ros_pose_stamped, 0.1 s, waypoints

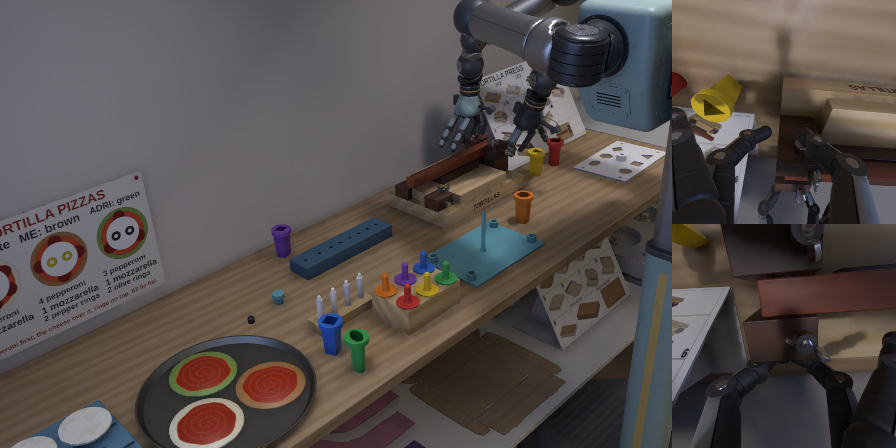R 598 -68 118, 1 -1 -100, -1 100 -1, 14, tips 0 -17 145, 23 103 129, 0 14 147, -23 102 129. L 439 -92 121, 31 0 -95, -1 100 0, 28, tips 0 24 145, 23 -103 129, 0 -22 147, -23 -102 129. Base. Camera -710 1542 949, 69 -56 -47, -66 -75 -8
right_pose: {position: {x: 0.5979, y: -0.0678, z: 0.1183}, orientation: {x: -0.004, y: 1.000, z: -0.004, w: 0.006}}
right_gripper: {position: 0.0138}
right_thumb: {thumb_x: 0.0000, thumb_y: -0.0172, thumb_z: 0.1451}
right_index: {index_x: 0.0230, index_y: 0.1027, index_z: 0.1289}
right_middle: {middle_x: 0.0000, middle_y: 0.0143, middle_z: 0.1472}
right_ring: {ring_x: -0.0230, ring_y: 0.1025, ring_z: 0.1291}
left_pose: {position: {x: 0.4390, y: -0.0921, z: 0.1207}, orientation: {x: -0.003, y: 0.987, z: -0.001, w: 0.158}}
left_gripper: {position: 0.0278}
left_thumb: {thumb_x: 0.0000, thumb_y: 0.0236, thumb_z: 0.1451}
left_index: {index_x: 0.0230, index_y: -0.1027, index_z: 0.1292}
left_middle: {middle_x: 0.0000, middle_y: -0.0219, middle_z: 0.1469}
left_ring: {ring_x: -0.0230, ring_y: -0.1019, ring_z: 0.1294}
base: {forward: 0.0000, left: 0.0000, turn_left: 0.000}

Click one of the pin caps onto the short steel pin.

right_pose: {position: {x: 0.5972, y: -0.0683, z: 0.1192}, orientation: {x: -0.005, y: 1.000, z: -0.005, w: 0.000}}
right_gripper: {position: 0.0000}
right_thumb: {thumb_x: 0.0000, thumb_y: -0.0123, thumb_z: 0.1442}
right_index: {index_x: 0.0230, index_y: 0.1028, index_z: 0.1291}
right_middle: {middle_x: 0.0000, middle_y: 0.0068, middle_z: 0.1452}
right_ring: {ring_x: -0.0230, ring_y: 0.1024, ring_z: 0.1289}
left_pose: {position: {x: 0.4396, y: -0.0926, z: 0.1210}, orientation: {x: 0.003, y: 0.988, z: -0.003, w: 0.157}}
left_gripper: {position: 0.0266}
left_thumb: {thumb_x: 0.0000, thumb_y: 0.0233, thumb_z: 0.1456}
left_index: {index_x: 0.0230, index_y: -0.1026, index_z: 0.1292}
left_middle: {middle_x: 0.0000, middle_y: -0.0214, middle_z: 0.1469}
left_ring: {ring_x: -0.0230, ring_y: -0.1021, ring_z: 0.1291}
base: {forward: -0.0005, left: 0.0000, turn_left: 0.000}
